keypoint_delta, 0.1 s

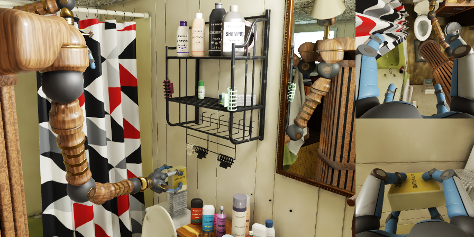R -6 673 1663, 78 10 61, -49 70 52, 65, tips 0 -43 177, 42 -2 177, -2 42 177, -42 3 177. L -503 45 1489, 0 100 0, 99 0 -13, 195, tips 0 110 179, 110 0 179, 0 -110 179, -110 0 179. Camera 1701, 0 20 98, 100 0 0

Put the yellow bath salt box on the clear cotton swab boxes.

R501506500492510508506489492t499514494i483514493m515481492r517485493 L500500499500500501500500501
